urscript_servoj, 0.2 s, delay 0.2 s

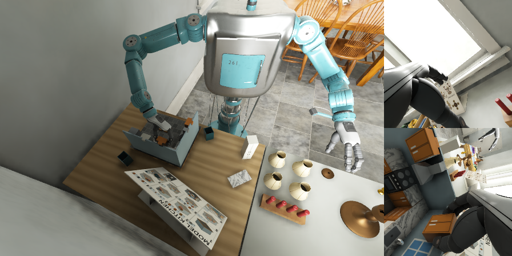R joints 67 73 -81 98 107 -34 -81, 501 -344 202, 48 -10 -87, 18 98 -1, 44, tips 15 17 124, 24 76 126, 7 76 125. L joints 16 47 -7 119 16 -57 37, 546 359 303, 52 5 -85, -85 -8 -52, 96, tips 15 12 123, 21 -106 124, 4 -106 125. Torso joints 390. Base. Camera 886 -93 917, -55 -14 -82, -16 99 -6
servoj([1.1670, 1.2721, -1.4150, 1.7052, 1.8620, -0.5921, -1.4140]) # right
rq_move(139) # right
set_thumb([0.015, 0.017, 0.124]) # right
set_index([0.024, 0.076, 0.126]) # right
set_middle([0.007, 0.076, 0.125]) # right
servoj([0.2747, 0.8147, -0.1254, 2.0797, 0.2744, -0.9993, 0.6465]) # left
rq_move(0) # left
set_thumb([0.015, 0.012, 0.123]) # left
set_index([0.021, -0.106, 0.124]) # left
set_middle([0.004, -0.106, 0.125]) # left
set_torso([0.390])
set_base([0.000, 0.000, 0.0000])

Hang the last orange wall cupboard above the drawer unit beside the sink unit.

servoj([1.1643, 1.2437, -1.4304, 1.6814, 1.7996, -0.5721, -1.3571]) # right
rq_move(177) # right
set_thumb([0.016, 0.029, 0.122]) # right
set_index([0.023, 0.070, 0.124]) # right
set_middle([0.006, 0.070, 0.124]) # right
servoj([0.2769, 0.8138, -0.1270, 2.0774, 0.2745, -0.9989, 0.6457]) # left
